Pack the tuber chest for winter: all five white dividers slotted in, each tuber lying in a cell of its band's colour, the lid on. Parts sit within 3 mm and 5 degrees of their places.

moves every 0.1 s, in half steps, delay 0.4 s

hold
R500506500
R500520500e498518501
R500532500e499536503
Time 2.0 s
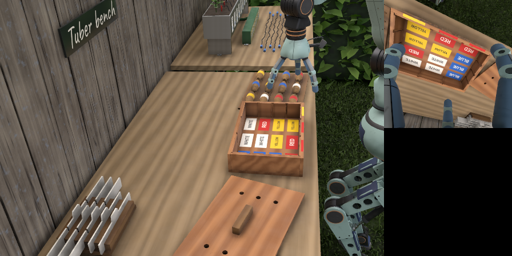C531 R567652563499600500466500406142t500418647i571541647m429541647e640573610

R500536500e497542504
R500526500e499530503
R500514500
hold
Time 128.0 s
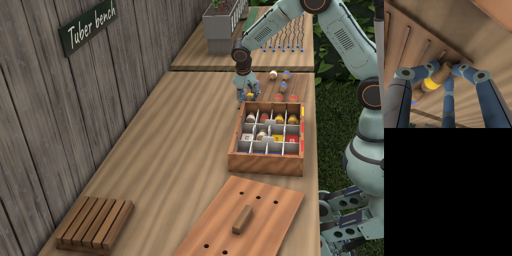C531 R537707646507597524402502521021t500475649i510508647m486511646e593593598

R526428399457498512500t500518493m497493501
R525428398453498513500t500518492m498491500
R524428396453498513500t500519492m499490499
R524430396453500513500m501490497
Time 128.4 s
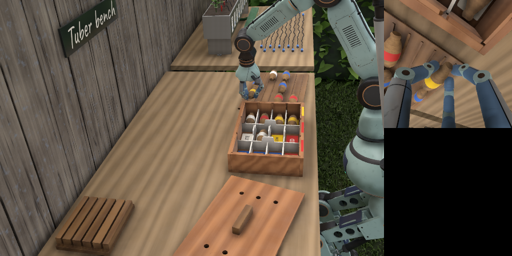C531 R539696634504599514402501520021t500475649i510507646m485511647e601587594

R524430396451500514500
R526430395451498514500
R525432398453498513500
R525438393456498514500
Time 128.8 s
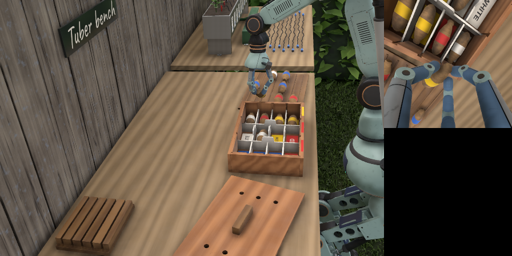C531 R545678608492597477402497519021t500476648i508508646m484510648e619579585

R524458396459498512500
R519518423473500508500
R511582453486500504500
R502612477494500501500
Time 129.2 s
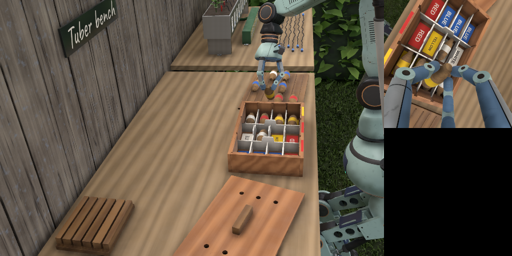C531 R550665587484585449402494520021t500476648i508508646m483510648e628577580

R499608494
R501582502
R501550502
R500522500
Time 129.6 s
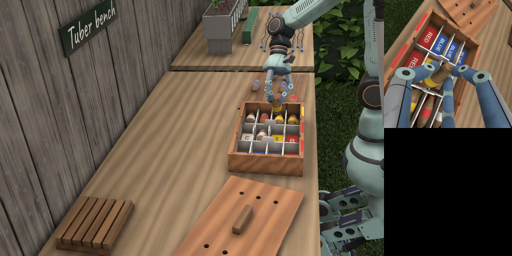C531 R553676571480574436403492521021t500476648i508508646m483510648e628577581

hold
hold
hold
R504508503513496498500
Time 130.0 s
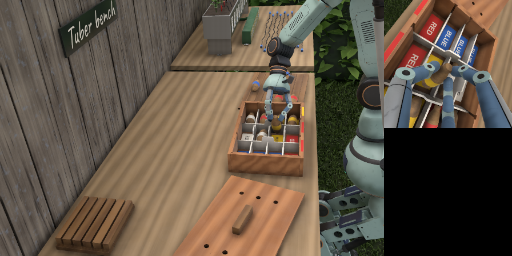C531 R553689571480574436402492521021t500476648i508508646m483510648e620579585

R505514506524494500500
R504514505518496500500
R501514502
hold
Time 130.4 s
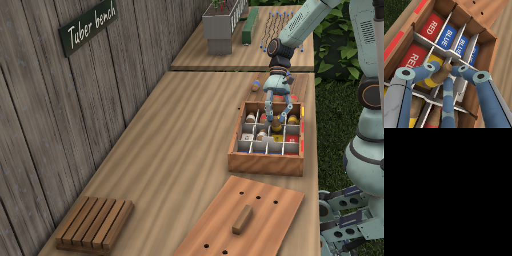C531 R553689572481575437402492520021t500476648i508508646m483510648e619579585

hold
hold
Rt500491500i505503500m498501499
Rt500494498m495502499
